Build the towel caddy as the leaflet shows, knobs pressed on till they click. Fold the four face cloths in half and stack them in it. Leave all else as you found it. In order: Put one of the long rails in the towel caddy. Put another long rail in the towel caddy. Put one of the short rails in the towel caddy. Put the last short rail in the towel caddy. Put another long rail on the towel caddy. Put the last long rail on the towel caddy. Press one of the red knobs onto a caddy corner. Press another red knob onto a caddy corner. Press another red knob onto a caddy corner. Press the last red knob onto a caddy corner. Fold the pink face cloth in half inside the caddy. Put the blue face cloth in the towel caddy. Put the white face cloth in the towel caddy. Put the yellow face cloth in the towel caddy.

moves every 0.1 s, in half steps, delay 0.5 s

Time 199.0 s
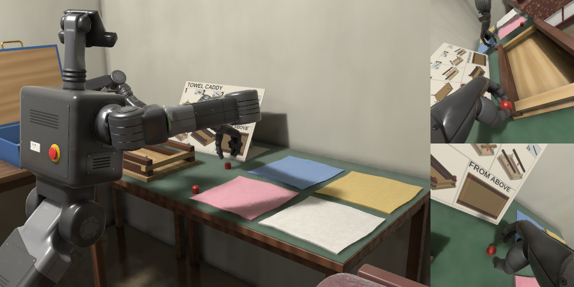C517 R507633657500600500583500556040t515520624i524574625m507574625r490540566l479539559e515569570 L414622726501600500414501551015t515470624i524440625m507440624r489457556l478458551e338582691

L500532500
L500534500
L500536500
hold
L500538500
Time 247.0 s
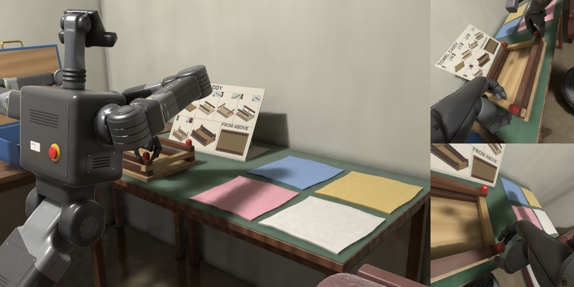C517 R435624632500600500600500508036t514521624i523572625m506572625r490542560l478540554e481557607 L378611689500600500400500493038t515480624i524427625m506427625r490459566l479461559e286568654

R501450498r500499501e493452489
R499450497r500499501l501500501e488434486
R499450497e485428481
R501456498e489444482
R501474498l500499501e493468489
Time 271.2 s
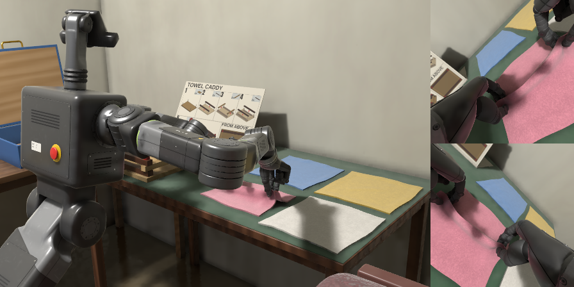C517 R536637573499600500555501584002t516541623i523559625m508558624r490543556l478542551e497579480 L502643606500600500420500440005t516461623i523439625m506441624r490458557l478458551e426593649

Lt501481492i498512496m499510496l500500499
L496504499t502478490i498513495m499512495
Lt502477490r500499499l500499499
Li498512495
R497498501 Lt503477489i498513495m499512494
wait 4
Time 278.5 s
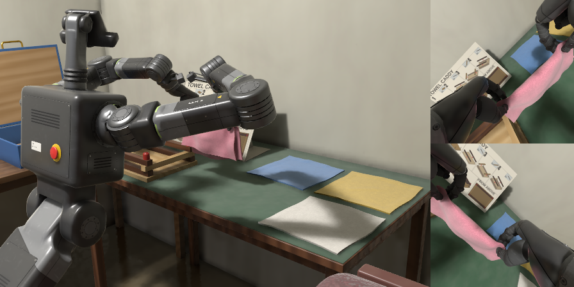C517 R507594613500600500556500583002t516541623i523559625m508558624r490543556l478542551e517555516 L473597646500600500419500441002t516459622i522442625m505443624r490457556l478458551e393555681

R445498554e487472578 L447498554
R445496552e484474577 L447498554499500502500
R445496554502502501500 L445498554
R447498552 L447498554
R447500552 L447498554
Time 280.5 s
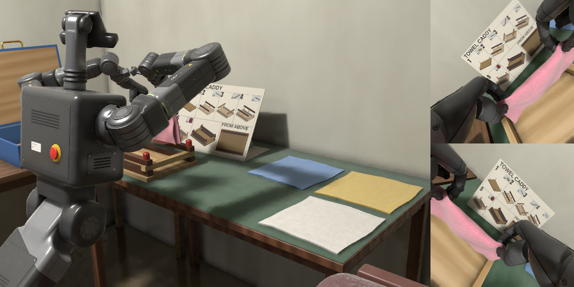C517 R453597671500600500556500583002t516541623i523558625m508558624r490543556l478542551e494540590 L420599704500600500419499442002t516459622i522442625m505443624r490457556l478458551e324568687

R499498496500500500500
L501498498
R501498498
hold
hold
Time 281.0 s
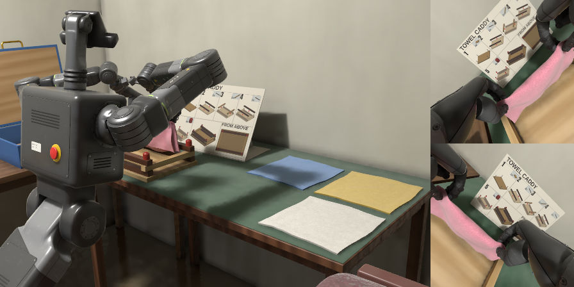C517 R452606675500600500556500583002t516541623i523558625m508558624r490543556l478542551e491545595 L418608708499600500419499442002t516459622i522442625m505443624r490457556l478458551e321572685

L504496495
hold
hold
hold
hold
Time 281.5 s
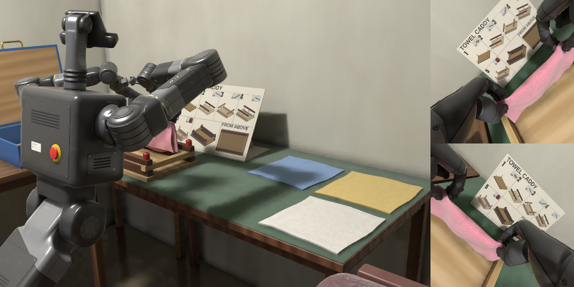C517 R452606675500600500556500583002t516541623i523558625m508558624r490543556l478542551e491545595 L418608708499600500419499442002t516459622i522442625m505443624r490457556l478458551e321572685

hold
hold
hold
hold
L501498496
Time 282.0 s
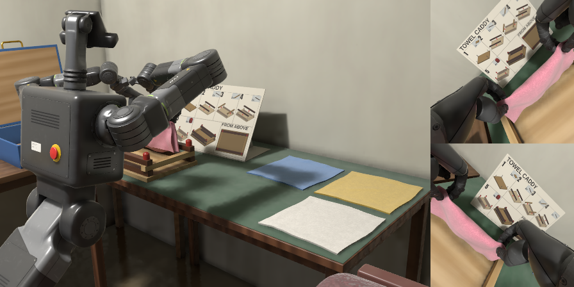C517 R452606675500600500556500583002t516541623i523558625m508558624r490543556l478542551e491545595 L418608708500600500419499442002t516459622i522442625m505443624r490457556l478458551e321572685

R501500496 L501502496
R501506498 L501506496
R503510499 L503508499
R503510499 L502508501e496498499
R503510499 L503508499e498496499
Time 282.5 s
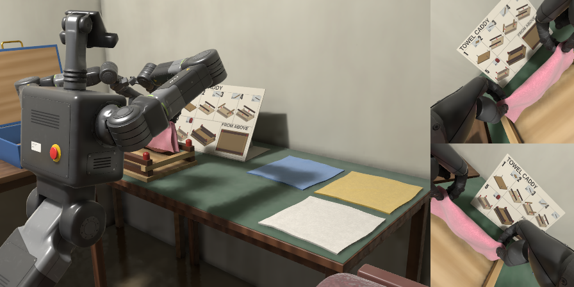C517 R452606675500600500556500583002t516541623i523558625m508558624r490543556l478542551e491545595 L418608708500600500419499442002t516459622i522442625m505443624r490457556l478458551e321572685

R503510499 L503508499
R503510499 L503510499
R503508499 L503510499
R503508499 L503510499
R503508499 L503508497
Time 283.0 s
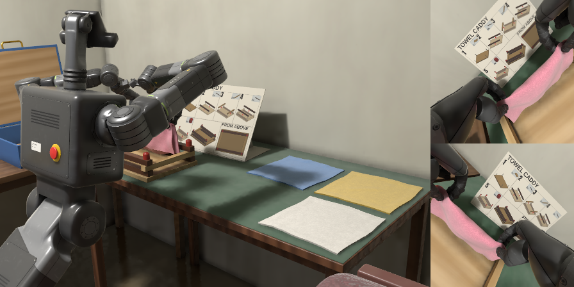C517 R452608675500600500556500583002t516541623i523558625m508558624r490543556l478542551e491546596 L419610708500600500419499442002t516459622i522442625m505443624r490457556l478458551e321572686

R501510496 L501508498
R501510496 L501510498
R501510496 L501510498
R501510496 L501508496501500498500
R497508495 L498506493
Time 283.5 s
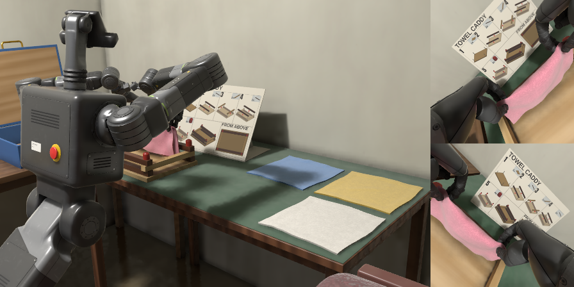C517 R453611675500600500556500583002t516541623i523558625m508558624r490543556l478542551e492547596 L419613708500600500419499442002t516459622i522442625m505443624r490457556l478458551e322572686

R496506492 L494506492
R494506492503500499500 L494506492
R495506490 L494506492503500499500
R493504489 L493504489
R493502489501500498500 L491502489
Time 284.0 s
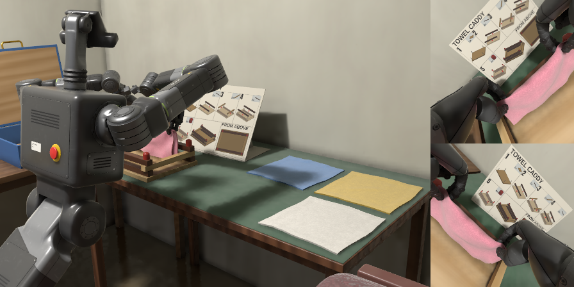C517 R453614675500600500556500583002t516541623i523558625m508558624r490543556l478542551e492549596 L420616708500600500419500442002t516459622i522442625m505443624r490457556l478458551e322573686

R491502489 L493502489501500498500
R491502489503500499500 L493502489
R493502489 L493502489
R493502489 L493502489501500498500
R493504489 L493502489
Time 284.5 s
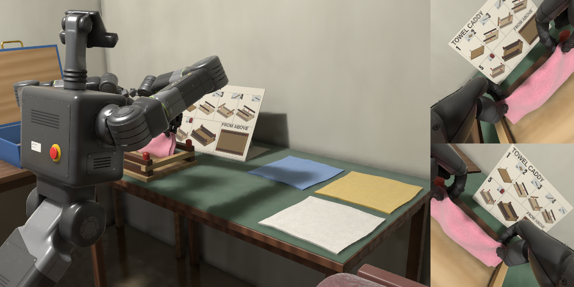C517 R451616673501600501556499583002t516541623i523558625m508558624r490543556l478542551e492549597 L418618706501600501419501442002t516459622i522442625m505443624r490457556l478458551e319574685

R493504489503500499500 L491504489503500499500
R492504491 L492504491
R492504491 L493504489501500498500
R493504489501500498500 L493504489501500498500
R493504489 L492504491
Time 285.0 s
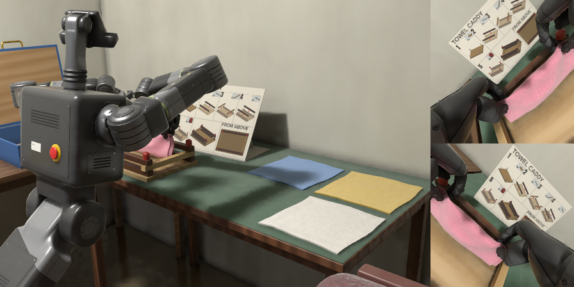C517 R449617671501600502556497582002t516541623i523559625m508558624r490543556l478542551e492549597 L416619704502600501419503442002t516459622i522442625m505443624r490457556l478458551e317575683

R493504489503500499500 L492504491503500499500
R492506491 L493504489
R492506491503500499500 L495504490501500498500
R493506489 L494506492501500498500
R495506490503500499500 L492506491
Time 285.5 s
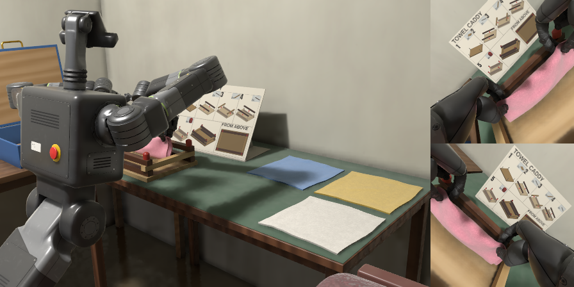C517 R448619669503600503556496582002t516541623i523559625m508558624r490543556l478542551e491550597 L414621702504600502419504442002t516459622i522442625m505443624r490457556l478458551e314575682

R495506490 L493504489503500499500
R493504489 L495504490
R493506489503500499500 L495506490501500498500
R494506492 L493506489501500498500
R494506492 L492506491
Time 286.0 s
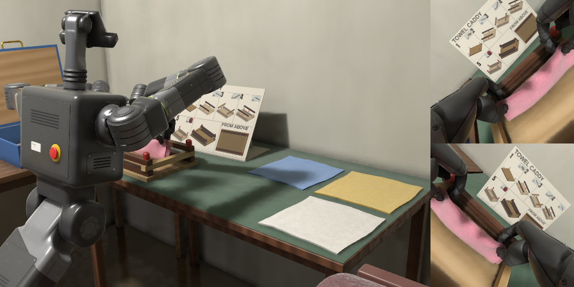C517 R446621668504600505556494582002t516541623i523559625m508558624r490543556l478542551e491550598 L412623701505600503419506442002t516459622i522442625m505443624r490457556l478458551e312576680

R492504491501500498500 L492504491503500499500
R493506489503500499500 L492504491
R493506489 L493504489501500498500
R495506490503500499500 L494506492501500498500
R492504491 L494506492
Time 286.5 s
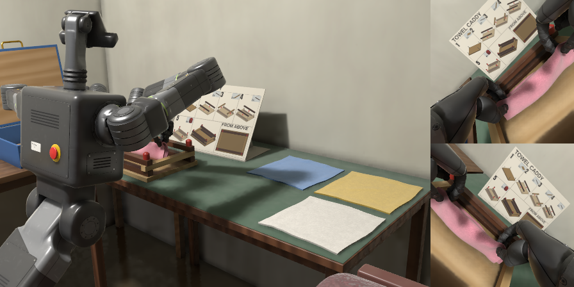C517 R444623666505600507556492582002t516541623i523559625m508558624r490543556l478542551e490551599 L411625699506600504419508442002t516459622i522442625m505443624r490457556l478458551e309576679

R492504491 L492506491503500499500
R492506491503500499500 L493504489503500497500
R495506490 L495504490
R495506490m498487494 L494504492
R494504492 L492506491501500498500
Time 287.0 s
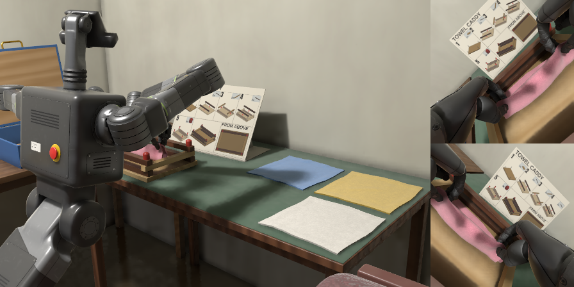C517 R442625664506599508556490582002t516541622i523559625m508558624r490543556l478542551e489552600 L409627697508600505419509442002t516459622i522442625m505443624r490457556l478458551e307576677

R492506491503500499500 L492506491
R493506489 L493506489503500499500
R493506489503500499500 L495504490
R494504492 L494504492501500498500
R492506491503500499500 L492506491501500498500
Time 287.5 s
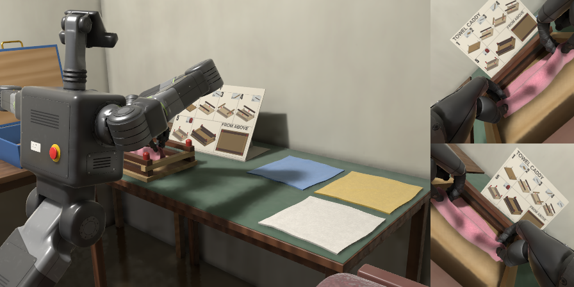C517 R441627662506599510556488582002t516541623i523559625m507558624r490543556l478542551e488552601 L407629695509599507419511442002t516459622i522442625m505443624r490457556l478458551e305577675

R493506489 L493506489
R493506489 L493504489503500499500
R494504492501500498500e496514507 L494504492
R494504492503500499500e498516506 L494504492501500498500
R494506492503500499500t503524489e498516506 L494506492501500498500
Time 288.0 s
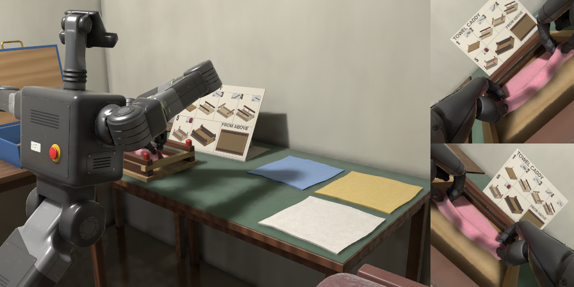C517 R439629661507599511556487582002t516541623i523559625m507558625r490543556l478542551e487553602 L405631694511599508419513442002t516459622i522442625m505443624r490457556l478458551e302577673

R495506490e494514506 L493506489
R493506489503500499500e498516506 L493506489503500499500
R493504489e494516506 L492504491
R492506491e498522506 L494504492501500498500
R496504494501500498500e501522504 L496502492501500498500
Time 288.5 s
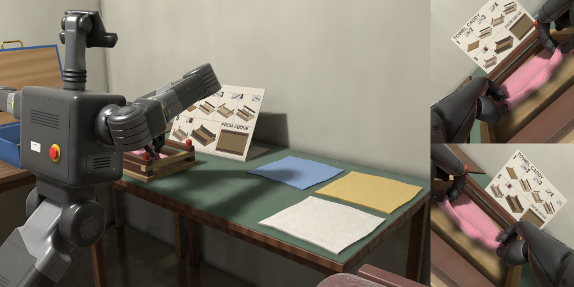C517 R437630659508599513556485582002t516541622i523559625m507558625r490543556l478542551e487556603 L404633692512599509420515443002t516459622i522442625m505443624r490457556l478458551e300576672

R497502495 L498502493
hold
hold
hold
hold
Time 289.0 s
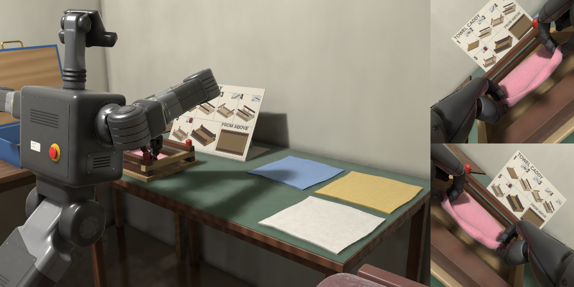C517 R435633657509599514556483581002t516542623i523559625m507558625r490543556l478542551e486560604 L402635690514599510420517443002t516459622i522442625m505443624r490457556l478458551e299576670

hold
R504498495
hold
R503498497
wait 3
L499496497
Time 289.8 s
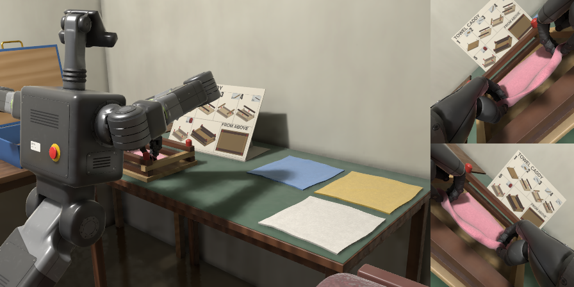C517 R435633657510599514555483581002t516542623i523559625m507558625r490543556l478542551e487562605 L402635690514599510420517443002t516459622i522442625m505443624r490457556l478458551e298576670

R497498495e499514502 L497494497
R496496492e504522501 L496492494
R494496492e504522501 L494490492
R494496492e499516502 L494488492
R494494494e499514502 L494488494
R492496491e501516503 L494490494
R492496491e501518503 L494490492
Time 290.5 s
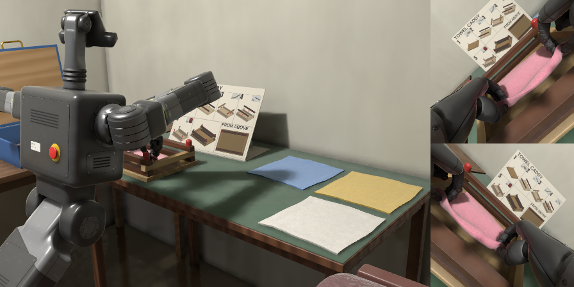C517 R435633657510599514555483581002t516542623i523559625m507558625r490543556l478542551e487562604 L402635690514599510420517443002t516459622i522442625m505443624r490457556l478458551e298576669

R494494494e499516502 L494488492
R494494494e499516502 L494488494
R496496494e499518502 L494490494
R496498494e499520502 L496492494
R499498496e500514500 L499494496
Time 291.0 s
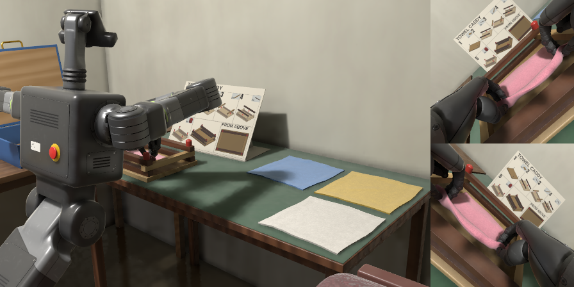C517 R434632655510599514556483581002t516542623i523559625m507558625r490543556l478542551e488567604 L400633689514599510420517443002t516459622i522442625m505443624r490457556l478458551e296575667

hold
hold
hold
hold
hold
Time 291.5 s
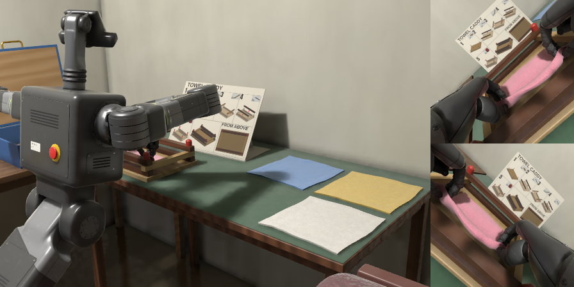C517 R432632654510599514555483581002t516542623i523559625m507558625r490543556l478542551e488572605 L398631687514599510420517443002t516459622i522442625m505443624r490457556l478458551e294574666

R500500500 L503500499
R502502501 L504502501
R503504503 L503504503
R505504504 L505506504
R507504504 L505506504
R507504504 L505506504
R505506504502500501500 L505506504
R505506504 L505508504
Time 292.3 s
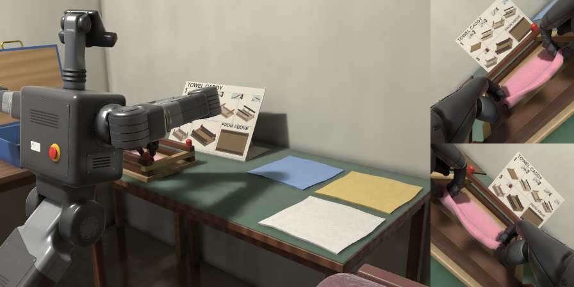C517 R432632654510599514555483581002t516542623i523559625m507558625r490543556l478542551e488572605 L399631688514599510420517443002t516459622i522442625m505443624r490457556l478458551e295574666

R505504504 L505506504
R505504504 L505506504
R503502503 L505504504
R504502501 L504502501
hold
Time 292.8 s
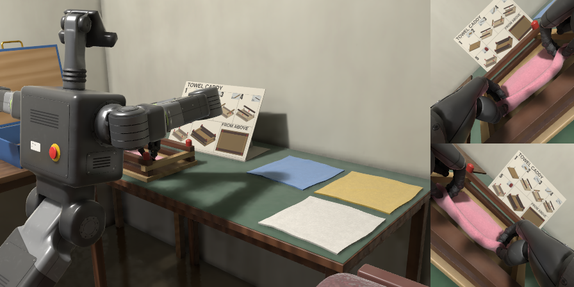C517 R434634656510599514556483581002t516542623i523559625m507558625r490543556l478542551e489573604 L400633689514599510420517443002t516459622i522442625m505443624r490457556l478458551e296575668

hold
hold
Rt502523489 Lt502478490i499513495m501512494
Rt501514494i499490496m499491496r500499502l501499502 Lt501486495i500509497m501508497r500501502l501501502
Rt500499500i500498499m499499499r500498507l501497504 Lt500502500i501500500m501499500r500501503l501503504
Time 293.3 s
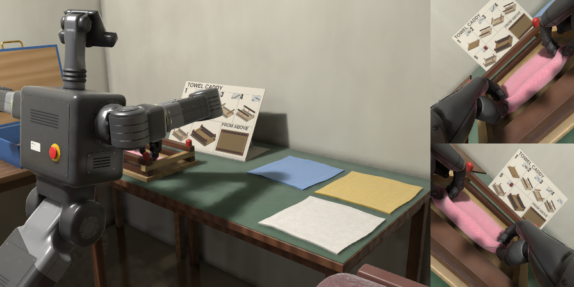C517 R435635657510598514556483581002t516542623i523559625m507558625r490543556l478542551e489574604 L401635691514599510420517443002t516459622i522442625m505443624r490457556l478458551e298576669

Rt499489502i501504500m499505501r500498506l501498507 Lt498510502i500496501m500495501r500504507l500502505
Rt499488501i501505500 Lt498511502i500495501m500494501r500502507l500501504
Rt499489501i501505500m500505500r500500502l500500504 Lt498511502l500500503
Rt500495500i500502500m500502500r500500502 Lt499506501i500498500m500498500r500499503
Rt500500501r500500502 Lt500501500r500500502l500500502
Rt500498500i500503500m500503500r500500502 Lt500501500i500498500m500498500
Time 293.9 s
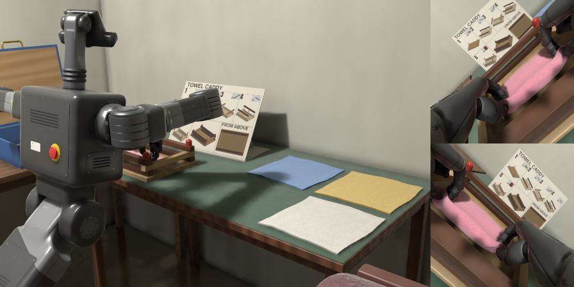C517 R435635657510598514556483581004t516540623i523559625m507559625r490541560l479540554e489574604 L401635691514599510420517443004t517461623i524441625m506441625r490458559l479460554e298576669

Rt500498500r500500502 Lt500502500i500497500m500497500
Ll501500501
hold
hold
hold
Rt500497500i500503500m500503500 Lt500502500i500497500m500497500
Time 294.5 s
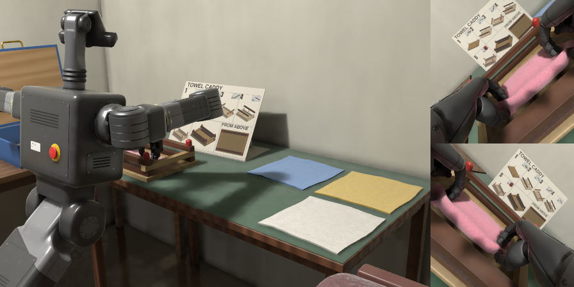C517 R435635657510598514556482581020t515529625i524564625m506564625r490540564l478539559e489574604 L401635691514599510420517443020t515471625i524436626m506436625r490460566l478460558e298576669

Lt500503500
Li500497500m500497500
hold
Ri500501500
hold
Rt500499500i500501500m500501500 Lt501501500i500499500m500499500
Ri500501500
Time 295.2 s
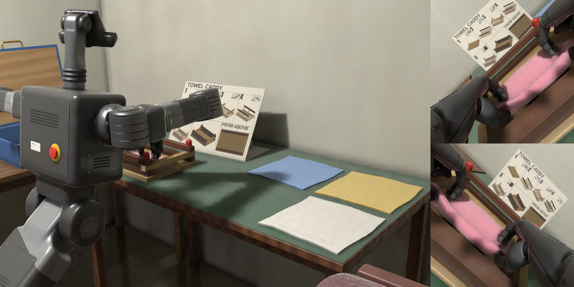C517 R435635657510598515556482581029t515525624i524568625m506569625r490540566l479539559e489574604 L401635691514599510420517443028t514475625i524431626m506431625r490460566l479460559e298576669

Rm500501500
hold
R501496498
R501492498 L501492498
R501486498497500501500t501497500i500502500m500502500 L501486498499500502500t500502500i500498500m500498500
R499480497 L501480498
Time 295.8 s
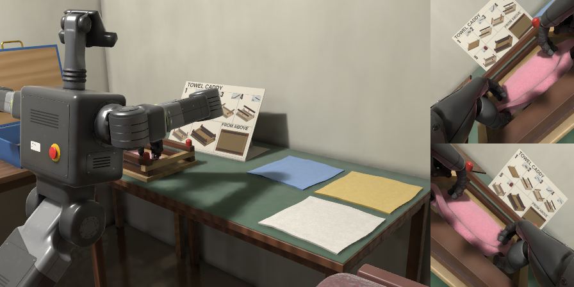C517 R435635657510598515556482581032t514523624i524571625m506570625r490540566l479539559e489574604 L401635691514599510420517443032t515477625i524429626m506429626r490460566l479460559e298576669

R499476497497500503500t500496500i500503500m500504500 L501476498497500503500t500503500i500498500m500498500
R501476498497500503500 L499476497t500503500i500498500m500498500
R501474498497500503500t500497500i500504500m500504500 L501474498499500504500i500498500m500498500
R501474498497500501500 L501474498499500504500t500503500i500497500m500497500
R503472499497500503500t500497500i500503500m500503500 L503472499497500503500
R504472499495500503500t500497500i500502500 L504472501496500505500t500504500i500496500m500496500
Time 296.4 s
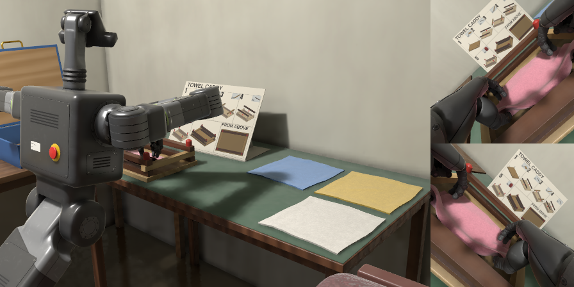C517 R435632657509599513556484581037t515521624i524572625m506572625r490540566l479539559e489573604 L401633691513599509420516443036t515478625i524428626m507427626r490460566l479460559e298575669

R506468502495500503500t500496500i500503500m500503500 L506468502496500505500t500502500i500498500m500498500
R505466504495500503500 L506464502496500505500t500504500i500496500m500496500
R507464504494500504500t500497500i500503500m500503500 L508462502496500505500t500502500i500498500m500498500
R509460505494500504500t500497500i500503500m500503500 L511460506496500507500t500504500i500496500m500496500
R512456508494500504500t500497500i500503500m500503500 L514456509496500507500i500498500m500498500
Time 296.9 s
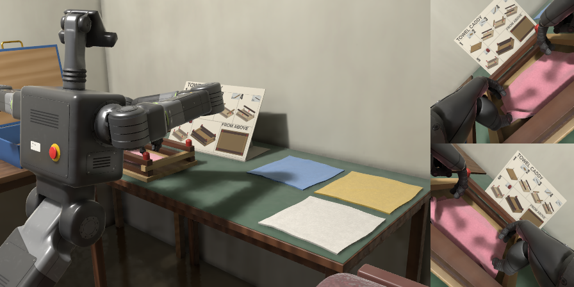C517 R435626657506599510556488582045t515517624i524577625m506577625r490540566l479539559e491569603 L401626691510599507419512442043t515482625i524424626m507424626r490460566l479460559e298575669

R513454511492500504500t500497500i500503500m500503500 L514454509496500507500t500504500i500496500m500496500
R514456509494500506500t500497500i500503500m500503500 L514456509496500507500m500498500
R511464506494500504500t500497500i500503500m500503500 L511464506t500504500i500496500m500496500
R506478502 L506476502499500504500
R502488501 L503488499
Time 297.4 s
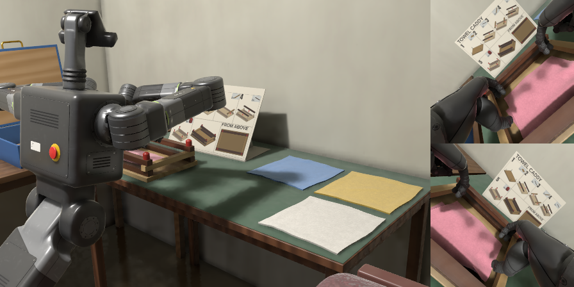C517 R437617659504600505556494582054t515513624i524581625m506581625r490540566l479539559e492565601 L403618692504600503419505442052t515487625i524419626m507419626r490460566l479460559e302574673

hold
hold
hold
hold
L501498498500508500500
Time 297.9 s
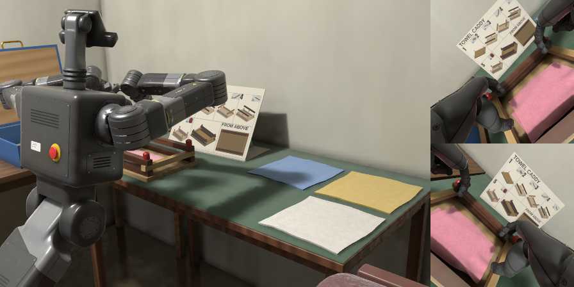C517 R439609661500600500557500582062t515509624i524585625m506585625r490540566l479539559e493560599 L405609694500600500419500442061t515491625i524415626m507415626r490460566l479460559e307573677

L501500498501516498500
L501502498499524497500
L503504499499528497500
L503504499501532496500
L503504497501534496500
L503504497501534496500
L503504499499532496500
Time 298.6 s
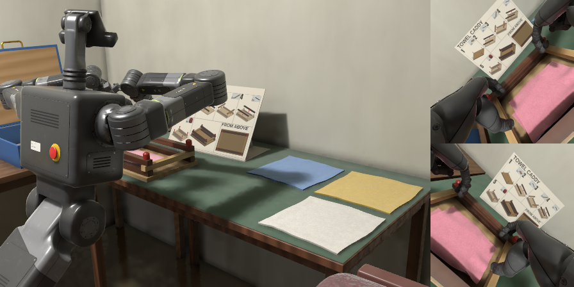C517 R439609661500600500557500582062t515509624i524585625m506585625r490540566l479539559e493560599 L406609694500600500416500446062t515492625i524415626m507414626r490460566l479460559e307573677

L503504499499532497500
L503504497501532498500e503498503
L503504497501534498500
L503504499501534496500
L503504497499534496500
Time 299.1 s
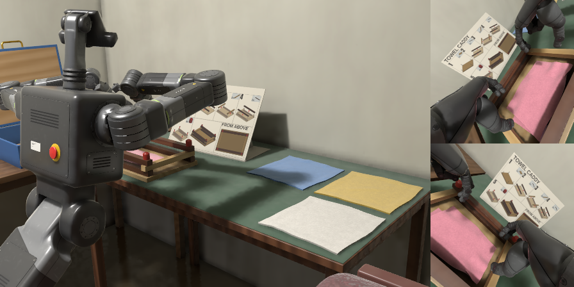C517 R439609661500600500557500582062t515509624i524585625m506585625r490540566l479539559e493560599 L406611694503600500404503472062t515492625i524415626m507414626r490460566l479460559e305574676

L503504497499532496500
L503506499501534498500
L503506499501534498500
L503506499501534498500
L503506499501532496500e519500512
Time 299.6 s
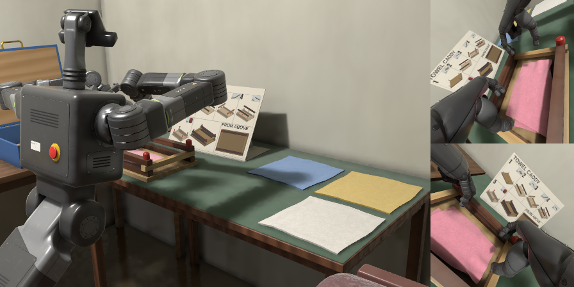C517 R439609661500600500557500582062t515509624i524585625m506585625r490540566l479539559e493560599 L407613694505600498400505501062t515492625i524415626m507414626r490460566l479460559e307574677

L503508497499532496500
L503510499499532497500
L503512499501534498500
L501516498501534498500
L501530498499532497500
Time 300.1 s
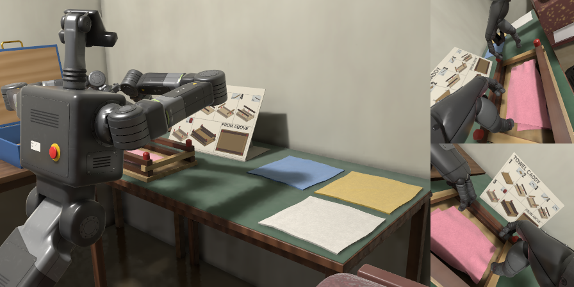C517 R439609661500600500557500582062t515509624i524585625m506585625r490540566l479539559e493560599 L408615695507600496405508531062t515492625i524415626m507414626r490460566l479460559e311576680

L500546500499528497500
L498564499499520497500
L498572499500512500500
L498560499e508512502
L501540498
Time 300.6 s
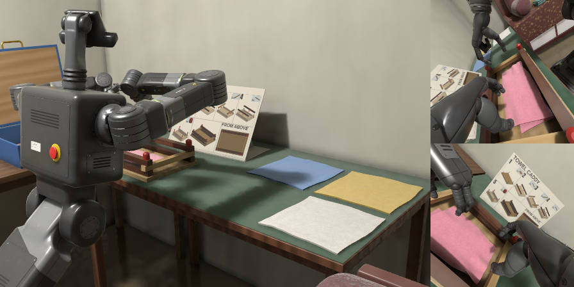C517 R439609661500600500557500582062t515509624i524585625m506585625r490540566l479539559e493560599 L408618695508599494419510557062t515492625i524415626m507414626r490460566l479460559e317577683

L501518498
hold
hold
hold
hold
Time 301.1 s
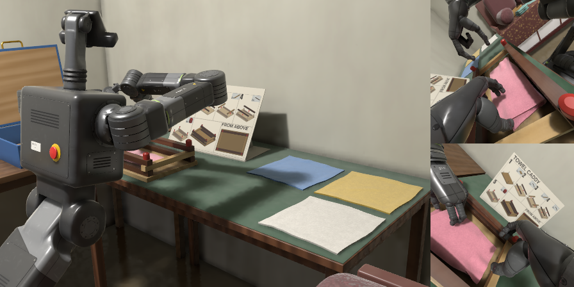C517 R439609661500600500557500582062t515509624i524585625m506585625r490540566l479539559e493560599 L408634695508599491429512569062t515492625i524415626m507414626r490460566l479460559e321582685

hold
L501500496
hold
L501500498t501501500
L504500501t501500499
L507500504
L509500505
L507498504
L507498504t499501500
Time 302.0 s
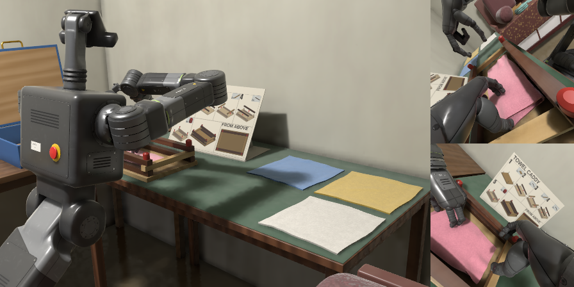C517 R439609661500600500557500582062t515509624i524585625m506585625r490540566l479539559e493560599 L408637695508599492429512569062t514492625i524415626m507414626r490460566l479460559e321582685

L507500504
L510500503
L510498503
L507498504t498500501
L507500504t498500501
